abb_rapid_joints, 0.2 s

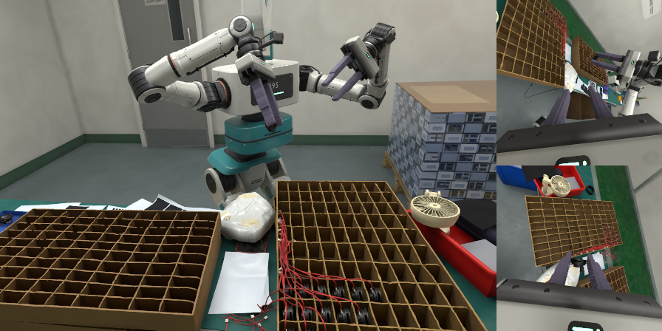R joints 122 57 -85 112 -91 96 21, 496 -272 316, 56 -5 -83, 44 -83 35, 39. L joints 76 21 -31 93 -79 90 54, 455 -17 350, -1 -84 -54, -29 -51 81, 46. Torso joints 234. Camera 1130 -766 554, -77 49 -41, 56 83 -6
T_ROB_R: MoveAbsJ [122.0,57.3,-84.8,111.8,-91.4,96.1,20.5], vmax, fine, tool0;
T_ROB_R: g_MoveTo 39.0;
T_ROB_L: MoveAbsJ [75.9,21.4,-31.1,93.5,-78.9,90.4,53.7], vmax, fine, tool0;
T_ROB_L: g_MoveTo 46.3;
Set_torso [234.1];

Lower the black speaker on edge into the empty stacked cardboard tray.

T_ROB_R: MoveAbsJ [121.2,62.6,-85.2,113.3,-94.8,96.1,24.5], vmax, fine, tool0;
T_ROB_R: g_MoveTo 34.1;
T_ROB_L: MoveAbsJ [74.6,25.8,-29.2,99.7,-78.6,90.3,59.2], vmax, fine, tool0;
